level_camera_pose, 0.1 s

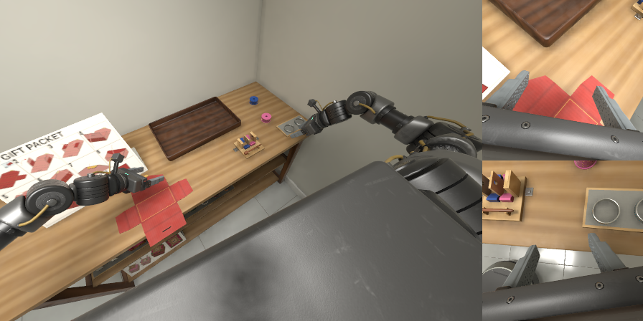R 276 578 562, -45 82 34, 63 2 77, 72. L -372 580 321, 26 72 64, 92 2 -40, 95. Base. Camera 694, 0 83 56, 100 0 0
R569645390455582534563502577072 L407645330526572564592502460095 B500500500

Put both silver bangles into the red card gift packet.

R573649403462586535570502572065 L407648327517576563597499475092
